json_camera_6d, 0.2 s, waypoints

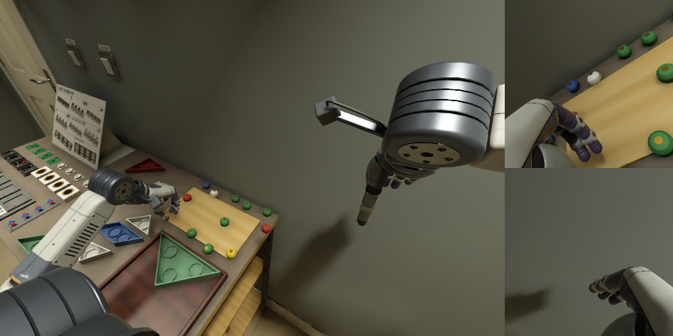R 211 50 392, 0 78 62, 59 -50 63, 96, tips 15 -12 123, 21 106 124, 4 106 125, -13 107 122, -28 104 102. L -257 141 692, 1 79 61, -42 56 -72, 15, tips 15 -32 124, 24 -61 125, 6 -61 125, -10 -40 66, -22 -39 59. Base. Camera 617, 0 -78 -62
{"right": {"position": [0.211, 0.050, 0.392], "rotation": [-0.809, -0.366, 0.460, 0.587, -0.502, 0.635], "gripper": 0.096, "thumb": [0.015, -0.012, 0.123], "index": [0.021, 0.106, 0.124], "middle": [0.004, 0.106, 0.125], "ring": [-0.013, 0.107, 0.122], "little": [-0.028, 0.104, 0.102]}, "left": {"position": [-0.257, 0.141, 0.692], "rotation": [0.908, 0.248, -0.337, -0.418, 0.558, -0.717], "gripper": 0.015, "thumb": [0.015, -0.032, 0.124], "index": [0.024, -0.061, 0.125], "middle": [0.006, -0.061, 0.125], "ring": [-0.010, -0.040, 0.066], "little": [-0.022, -0.039, 0.059]}, "base": [0.000, 0.000, 0.000]}

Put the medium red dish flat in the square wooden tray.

{"right": {"position": [0.211, 0.050, 0.392], "rotation": [-0.809, -0.365, 0.460, 0.587, -0.501, 0.635], "gripper": 0.096, "thumb": [0.015, -0.012, 0.123], "index": [0.021, 0.106, 0.124], "middle": [0.004, 0.106, 0.125], "ring": [-0.013, 0.107, 0.122], "little": [-0.028, 0.104, 0.102]}, "left": {"position": [-0.292, 0.110, 0.727], "rotation": [0.941, 0.200, -0.273, -0.337, 0.621, -0.708], "gripper": 0.015, "thumb": [0.015, -0.032, 0.124], "index": [0.024, -0.061, 0.125], "middle": [0.006, -0.061, 0.125], "ring": [-0.010, -0.040, 0.065], "little": [-0.021, -0.038, 0.059]}, "base": [0.000, 0.000, 0.000]}
